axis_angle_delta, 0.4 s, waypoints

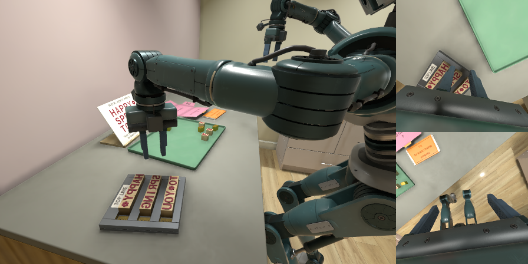R 394 -135 278, 0 0 -100, 0 -100 0, 110. L 403 536 80, 0 0 -100, -46 -89 0, 33. Base. Camera 60 784 338, 57 -70 -43, -77 -64 3

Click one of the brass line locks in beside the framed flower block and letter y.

right position: 0.0 0.0 -0.1
left position: 9.3 -10.2 -0.1; rotation: 0.00 0.00 1.00 26.9
base: 0.0 0.0 0.0
